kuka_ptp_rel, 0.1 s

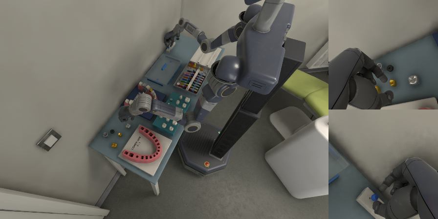R joints 23 47 11 42 21 -63 -53, 636 -396 61, 0 0 -100, 96 27 0, 10, tips 15 29 124, 15 65 125, 6 44 74, -10 40 66, -21 39 60. L joints 45 24 -13 101 15 -88 -12, 475 415 174, 0 0 -100, -97 -26 0, 8, tips 15 -31 124, 15 -63 125, 6 -44 75, -10 -40 66, -21 -39 60. Torso joints 711. Base. Camera 72 751 1025, 25 -48 -84, -88 -47 0

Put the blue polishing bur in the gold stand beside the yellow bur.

R: PTP_REL {A1 0.01, A2 0.00, A3 0.04, A4 -0.57, A5 0.10, A6 0.53, A7 -0.27}
R: GRIP(4.5)
R: SET_thumb({thumb_x 0.0, thumb_y 1.0, thumb_z 0.0})
R: SET_index({index_x 0.0, index_y -1.0, index_z 0.0})
L: GRIP(8.2)
